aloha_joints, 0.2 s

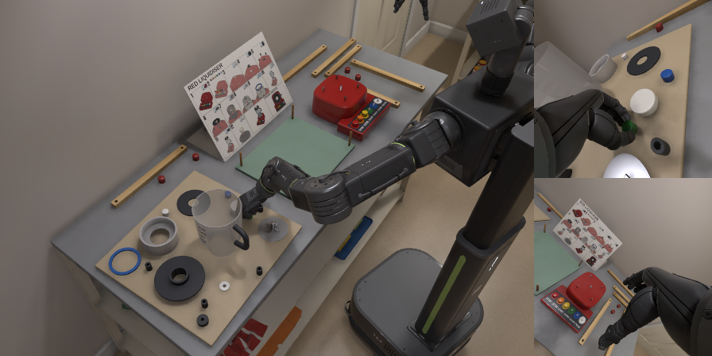R joints 145 52 -109 114 106 -72 41, 449 -153 1286, 0 0 -100, 94 35 0, 81, tips 13 -10 103, 18 89 104, 3 90 105, -11 90 102, -24 88 86. L joints 40 91 -72 108 38 -65 108, 385 547 886, 0 0 -100, -38 -93 0, 16, tips 12 -24 104, 20 -53 105, 5 -53 105, -8 -34 51, -17 -33 47. Torso joints 764. Base. Camera -378 1042 2051, 54 -40 -74, -61 -79 -1
[0.707, 1.595, -1.258, 1.889, 0.668, -1.131, 1.884, 0.20, 0.012, -0.024, 0.104, 0.020, -0.053, 0.105, 0.005, -0.053, 0.105, -0.008, -0.034, 0.051, -0.017, -0.033, 0.047, 2.531, 0.902, -1.903, 1.984, 1.854, -1.254, 0.722, 1.00, 0.013, -0.010, 0.103, 0.018, 0.089, 0.104, 0.003, 0.090, 0.105, -0.011, 0.090, 0.102, -0.024, 0.088, 0.086, 0.764, 0.000, 0.000, 0.000]

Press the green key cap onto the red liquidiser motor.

[0.724, 1.612, -1.235, 1.938, 0.676, -1.131, 1.808, 0.01, 0.013, -0.033, 0.102, 0.020, -0.048, 0.104, 0.005, -0.049, 0.104, -0.009, -0.034, 0.049, -0.017, -0.033, 0.045, 2.530, 0.902, -1.903, 1.984, 1.854, -1.253, 0.722, 1.00, 0.013, -0.010, 0.103, 0.018, 0.089, 0.104, 0.003, 0.090, 0.105, -0.011, 0.090, 0.102, -0.024, 0.088, 0.086, 0.764, 0.000, 0.000, 0.000]
